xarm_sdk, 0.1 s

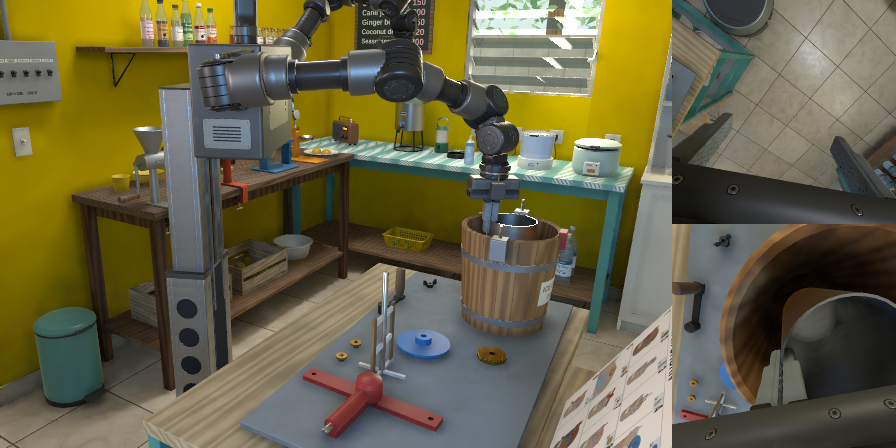R 676 -188 247, 0 0 -100, 99 15 0, 2. L 450 474 526, 0 0 -100, 0 100 0, 110. Base. Camera 466 -1469 640, -11 95 -30, 99 12 1
right.set_servo_cartesian([675.5, -188.0, 247.3, -179.9, -0.1, 98.9])
right.set_gripper_position(12)
left.set_servo_cartesian([449.5, 474.0, 525.9, -180.0, 0.0, -180.0])
left.set_gripper_position(850)
base.move(0.0, 0.0, 0.0)

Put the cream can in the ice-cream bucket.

right.set_servo_cartesian([675.0, -188.1, 239.5, -180.2, -0.1, 98.9])
right.set_gripper_position(0)
left.set_servo_cartesian([448.8, 473.9, 526.2, -180.0, 0.0, -180.0])
